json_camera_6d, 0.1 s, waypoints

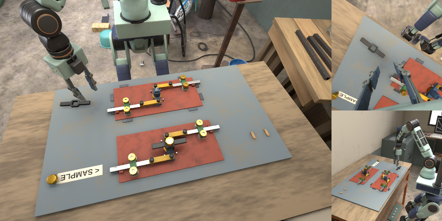R -305 -75 633, -2 52 85, 52 -73 45, 51. Base. Camera 615, 2 -52 -85
{"arm": {"position": [-0.305, -0.075, 0.633], "rotation": [-0.857, -0.449, 0.253, 0.515, -0.727, 0.455], "gripper": 0.051}, "base": [0.000, 0.000, 0.000]}

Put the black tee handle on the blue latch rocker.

{"arm": {"position": [-0.339, -0.073, 0.636], "rotation": [-0.958, -0.255, 0.130, 0.285, -0.815, 0.504], "gripper": 0.051}, "base": [0.000, -0.001, 0.000]}
